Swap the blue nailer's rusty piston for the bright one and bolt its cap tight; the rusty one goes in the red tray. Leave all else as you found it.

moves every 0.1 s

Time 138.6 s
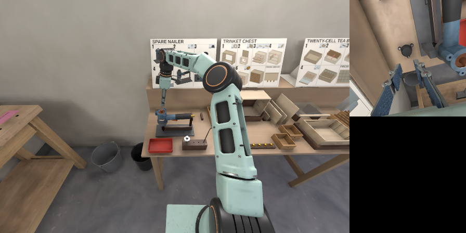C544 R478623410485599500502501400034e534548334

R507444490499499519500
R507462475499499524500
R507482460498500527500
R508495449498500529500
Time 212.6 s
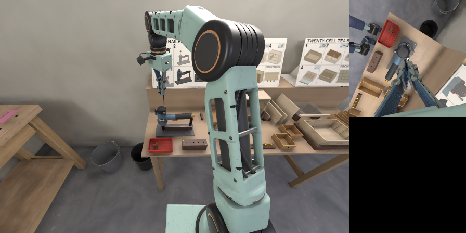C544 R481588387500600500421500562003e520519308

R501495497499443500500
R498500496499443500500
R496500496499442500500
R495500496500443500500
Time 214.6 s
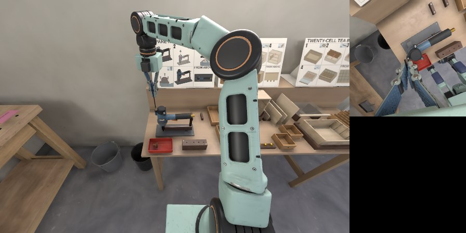C544 R471588382500600500597500475003e531527318

hold
hold
R500502500
R499506500499499500500
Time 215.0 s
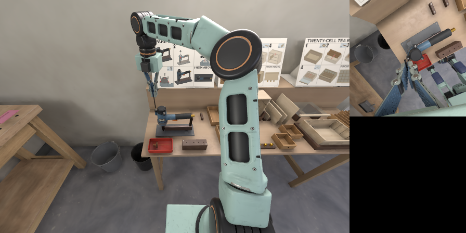C544 R471589382500600500597500475003e531527318

R499507500
R500505501
R501503500
R500504500
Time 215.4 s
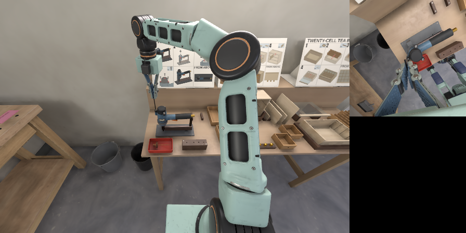C544 R471591382500600499597500476003e531527319

R500504500
hold
hold
R500497500
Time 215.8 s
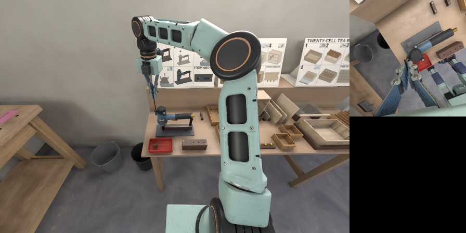C544 R471591382500600500597500476003e531527319

R500491500
R500487499
R500487499
R500493500
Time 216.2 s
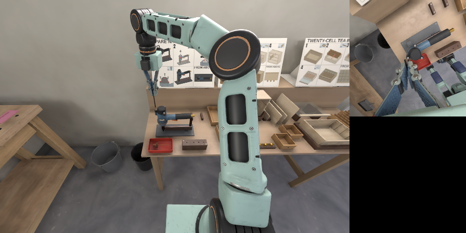C544 R471586382500600500597500476003e530527318

R499498501
hold
hold
R499504500500486500500
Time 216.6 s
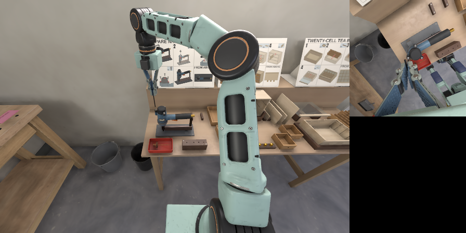C544 R471586382500600500598500478003e530527318

R499507501500475500500
R499505501500481500500
hold
hold
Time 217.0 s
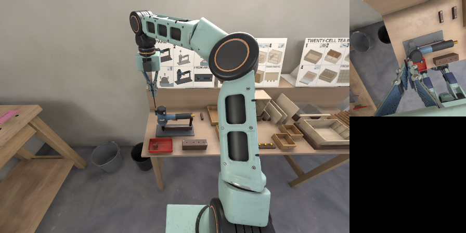C544 R470588382500600500600500501003e531528319

R500500500
R500501500500500500500
R500504499
R500507499
R500507500
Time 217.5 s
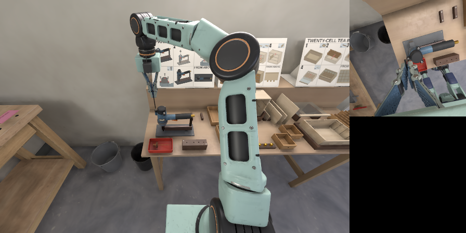C544 R470590382500600500600500500003e531528319

R501505500
R501504500
R500505500
hold
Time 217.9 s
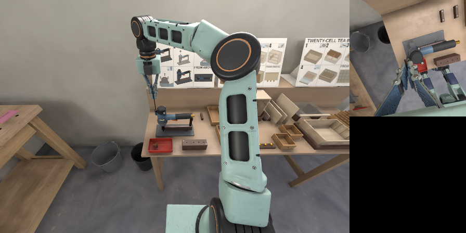C544 R470592382500600500600500500003e532528319

hold
hold
R501501500501524500500
R502501499501548500500
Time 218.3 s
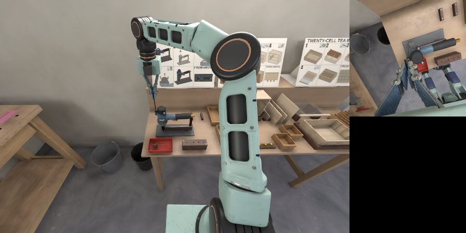C544 R471592382500600500599500487003e531527319

R502501499501558499500e495492492
R502501498500557499500
R502501498500557500500
R501501497501558500500
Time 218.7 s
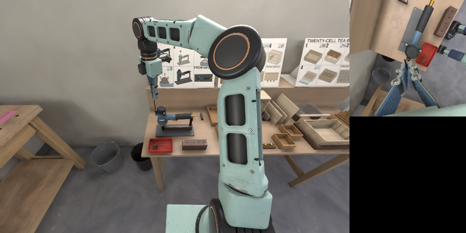C544 R472592382500600500554500416003e529524315

R500501497501558499500
R499501497500558499500
R499501498500558500500
R498501498501557500500
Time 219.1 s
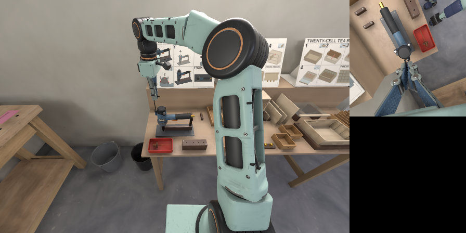C544 R472592380500600500471500404003e525521310

R497501498501558500500
R497501499501559500500e494497494
R497501500501558500500
R497501500501558501500
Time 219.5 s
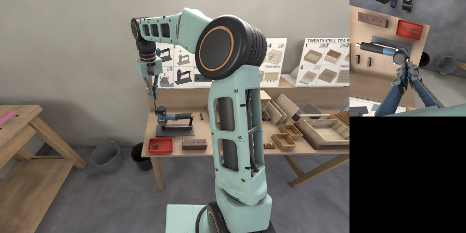C544 R471592379501600499408500461003e521519308

R497501501501558500500
R497501501501558500500
R497501502501557500500
R497501502502557500500
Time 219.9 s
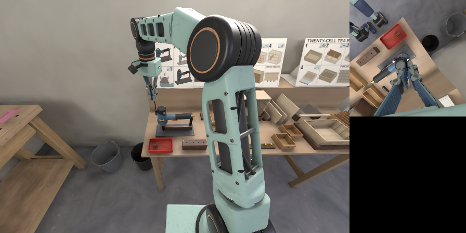C544 R470592379500600499406500535003e517518306

R498501503501558499500
R498501504501558499500
R499501504501558499500
R500501503502558499500
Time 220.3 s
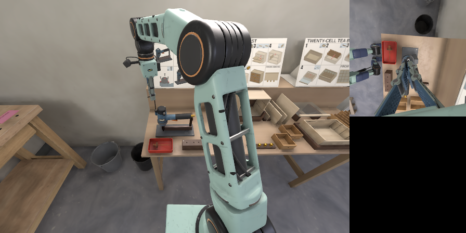C544 R469592380500600499476501597003e513519305

R501501503501559499500
R501500503501553500500
R501497502501530500500
R500493500501502499500
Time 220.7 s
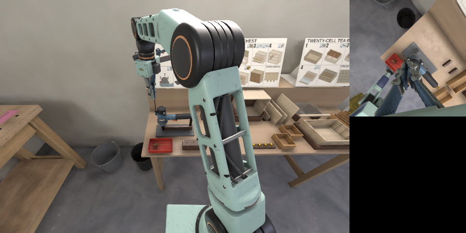C544 R469592381499600500545500589003e510519303

R500493499500473499500e507500502
R500497498500451500500
R500500498499442501500
R500500497499441501500
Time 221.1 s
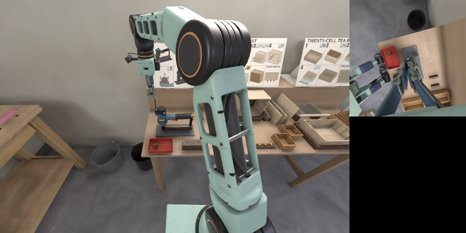C544 R469590381500600500486500599003e513519304

R501501497499440500500
R502500497500440500500
R502500498499440500500
R502500498499441500500
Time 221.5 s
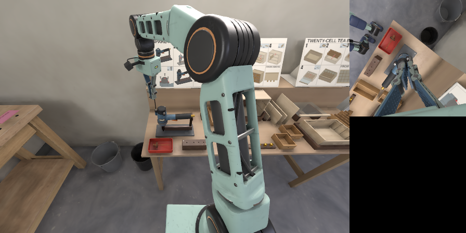C544 R470590380500600500414500551003e517518305

R503501500499440500500
R503500500499440501500
R503500500499440501500e512503506
R503500501500440500500
